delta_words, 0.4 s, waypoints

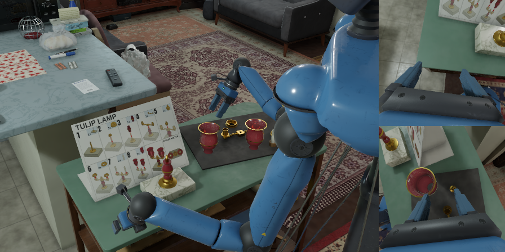R 119 896 1514, -46 86 -20, -39 1 92, 59. L -184 964 922, -28 82 51, 86 -2 50, 94. Base. Camera 1783, 0 54 84, 100 0 0

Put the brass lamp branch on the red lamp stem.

R right 123 down 94 away 50 tipaway 3 cw 1 tipright 6 L right 0 B500500500
